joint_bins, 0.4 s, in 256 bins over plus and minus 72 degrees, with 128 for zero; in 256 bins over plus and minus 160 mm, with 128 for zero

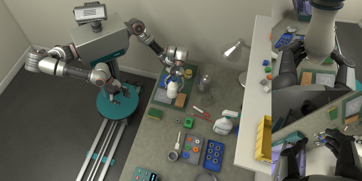R joints 141 24 -129 109 -65 45 137, 516 -50 321, 38 23 -89, -40 91 6, 48, tips 0 -34 145, 23 32 147, 0 32 147, -23 32 147. L joints 24 27 6 134 63 -89 85, 581 268 283, 66 -62 -43, -69 -73 0, 59, tips 0 42 145, 23 -32 146, 0 -35 147, -23 -33 147. Torso joints 636. Base. Camera 1258 -192 1551, -52 16 -84, 43 90 -9

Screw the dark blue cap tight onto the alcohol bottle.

128 128 128 128 128 128 128 96 128 128 128 128 128 128 128 128 128 128 128 128 128 128 128 128 128 128 128 89 128 128 128 128 128 128 128 128 128 128 128 128 128 126 130 126
